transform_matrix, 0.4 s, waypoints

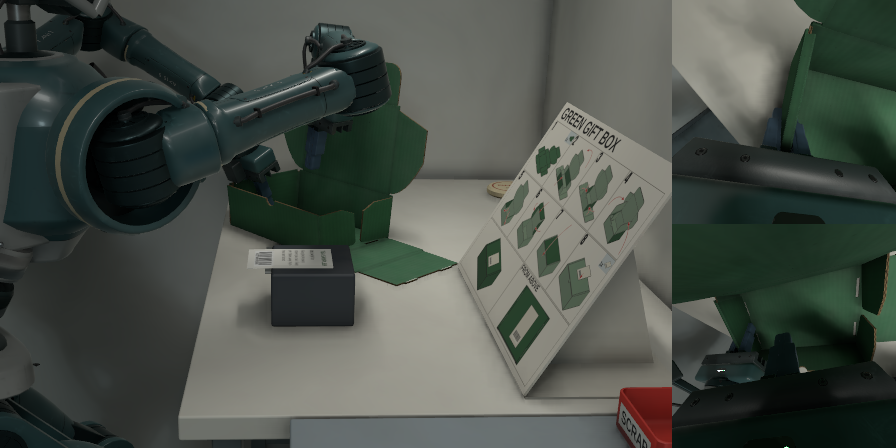R 531 -3 125, 0 20 -98, 0 -98 -20, 0. L 517 110 27, 41 0 -91, 0 -100 0, 9. Base. Camera -475 -1098 487, 66 68 -30, 72 -69 2
right matrix: 1.000 0.003 -0.001 0.531 0.003 -0.980 0.201 -0.003 0.000 -0.201 -0.980 0.125; gripper: 0.000
left matrix: 0.913 -0.003 0.407 0.517 -0.003 -1.000 0.001 0.110 0.407 -0.002 -0.913 0.027; gripper: 0.009
base: 0.000 0.000 0.000

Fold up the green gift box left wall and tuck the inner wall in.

right matrix: 1.000 0.002 -0.001 0.531 0.003 -0.980 0.201 -0.003 0.000 -0.201 -0.980 0.125
left matrix: 0.898 -0.003 0.440 0.517 -0.004 -1.000 0.003 0.110 0.440 -0.004 -0.898 0.028; gripper: 0.004
